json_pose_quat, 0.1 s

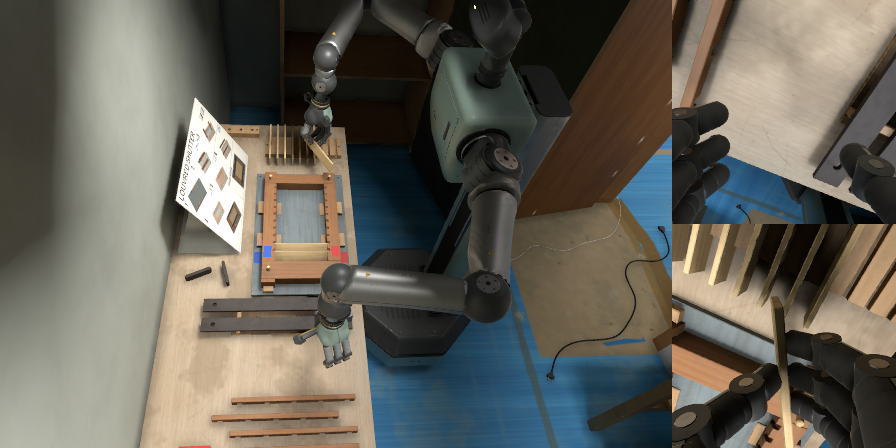R 461 -223 132, 9 6 -99, -88 -47 -11, 0, tips 0 -9 144, 23 8 146, 0 8 146, -23 8 147. L 454 505 136, 0 -1 -100, 36 -93 1, 72, tips 0 46 145, 23 -44 147, 0 -44 146, -23 -44 147. Base. Camera 565 969 1289, -11 -58 -81, -99 7 9
{"right": {"position": [0.461, -0.223, 0.132], "rotation": [0.050, -0.856, 0.513, -0.023], "gripper": 0.000, "thumb": [0.000, -0.009, 0.144], "index": [0.023, 0.008, 0.146], "middle": [0.000, 0.008, 0.146], "ring": [-0.023, 0.008, 0.147]}, "left": {"position": [0.454, 0.505, 0.136], "rotation": [0.003, 0.983, 0.185, -0.002], "gripper": 0.072, "thumb": [0.000, 0.046, 0.145], "index": [0.023, -0.044, 0.147], "middle": [0.000, -0.044, 0.146], "ring": [-0.023, -0.044, 0.147]}, "base": [0.000, 0.000, 0.000]}

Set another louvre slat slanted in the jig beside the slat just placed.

{"right": {"position": [0.478, -0.164, 0.134], "rotation": [0.097, -0.904, 0.416, -0.031], "thumb": [0.000, 0.016, 0.128], "index": [0.023, -0.006, 0.140], "middle": [0.000, -0.005, 0.140], "ring": [-0.023, -0.007, 0.140]}, "left": {"position": [0.454, 0.505, 0.135], "thumb": [0.000, 0.047, 0.145], "index": [0.023, -0.045, 0.147], "middle": [0.000, -0.044, 0.147], "ring": [-0.023, -0.045, 0.147]}}
